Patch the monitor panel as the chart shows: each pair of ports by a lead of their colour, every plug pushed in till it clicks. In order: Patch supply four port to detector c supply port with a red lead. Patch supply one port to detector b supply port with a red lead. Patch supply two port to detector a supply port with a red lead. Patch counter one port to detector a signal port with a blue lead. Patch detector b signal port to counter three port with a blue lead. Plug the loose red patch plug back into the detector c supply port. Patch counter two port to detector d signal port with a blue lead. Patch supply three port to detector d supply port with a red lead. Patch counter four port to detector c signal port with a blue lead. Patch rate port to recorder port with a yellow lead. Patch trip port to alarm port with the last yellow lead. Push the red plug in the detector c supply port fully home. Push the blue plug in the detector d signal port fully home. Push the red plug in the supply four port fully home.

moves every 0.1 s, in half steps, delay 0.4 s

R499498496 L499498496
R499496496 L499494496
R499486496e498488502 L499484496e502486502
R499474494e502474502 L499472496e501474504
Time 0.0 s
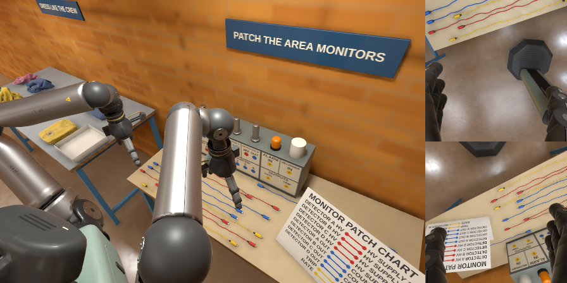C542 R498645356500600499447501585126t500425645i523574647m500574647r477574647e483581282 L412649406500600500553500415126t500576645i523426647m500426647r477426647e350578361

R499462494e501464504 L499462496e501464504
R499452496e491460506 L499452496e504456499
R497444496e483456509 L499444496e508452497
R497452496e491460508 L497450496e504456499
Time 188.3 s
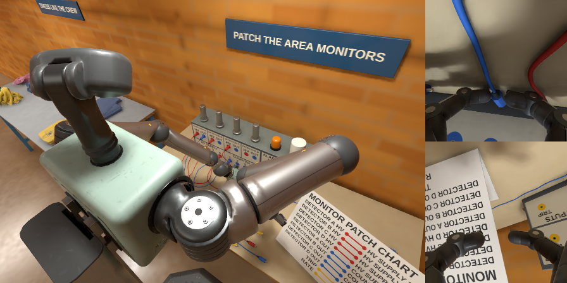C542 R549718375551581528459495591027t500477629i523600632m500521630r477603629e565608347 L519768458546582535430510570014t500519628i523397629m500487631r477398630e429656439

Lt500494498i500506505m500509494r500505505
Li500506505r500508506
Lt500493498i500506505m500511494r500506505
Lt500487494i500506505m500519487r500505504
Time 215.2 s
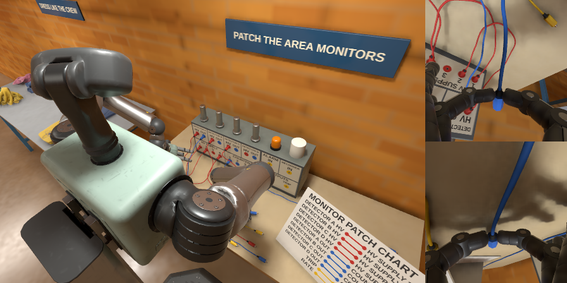C542 R525764404557582507506488599008t500482629i523590639m500508631r477582643e526654370 L435719462512586550401507513008t500517631i523423646m500492632r477414642e371616459

R442474504500462500500i500500499r500499500e485480521 L531500513502518500500
R436464517500458500500t500510493i500500499m500486491e486472525 L530498511502518500500
R441460522500458500500 L530496509502518498500
R454462528500464498500i500496502 L530496511504518497500e489508494
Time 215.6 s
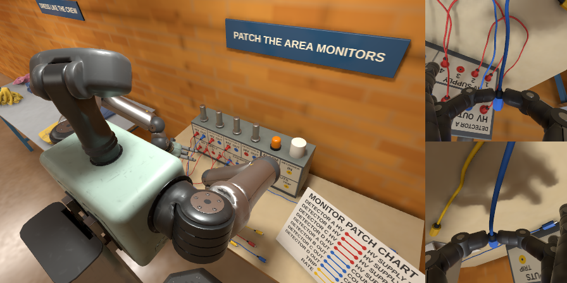C542 R515755402553582522478488597008t500482629i523582644m500508631r477577646e530648371 L441718464519585550404506526008t500517631i523423646m500492632r477414642e370615459

R466466549500462498500t500510494i500496502 L530498511504516499500e491514497
R474474574500456500500m500486491r500501499e525454506 L528498511502516500500e498508498
R500494595500458502500t500512493m500483489e548472484 L528498511502516498500e502500500
R527514607500464502500t500514491m500481486e552488473 L528498509502516498500
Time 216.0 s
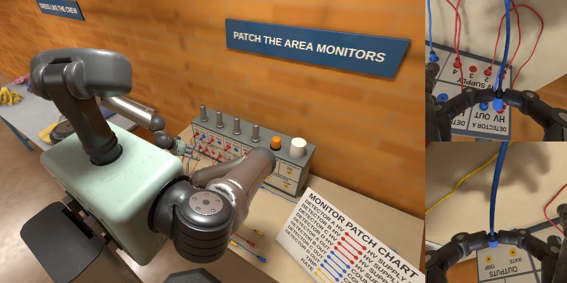C542 R502748407544582537450488586008t500482629i523581644m500508631r477576646e527643376 L448718468526584548408506538008t500517631i523423646m500492632r477414642e369615459

R543524604502470502500t500515490m500478484e538504473 L524496508502514500500
R542530592502478502500t500517488m500476481e522520476 L519496507502512500500
R539532574502486502500t500518487m500473478e510532478 L513498504502510500500
R537532559502492502500t500519486m500472477e501538482 L511498502502506498500
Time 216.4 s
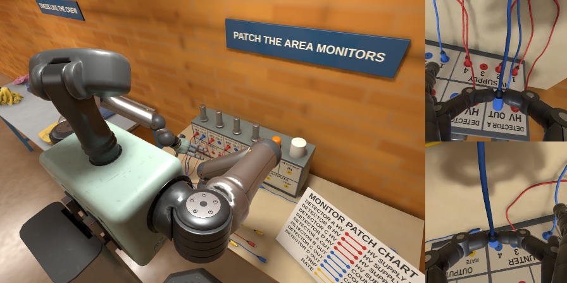C542 R499745425532582548427489568008t500482629i523578645m500508631r477577645e531635377 L454718471532583546413506549008t500517631i523423646m500492632r477414642e368616459

R532530541e494532489 L508498501502504498500
R527524528 L508498501502504500500
R515512516
R507504503t500517488i500499500m500476481r500499501 L502498498500502500500
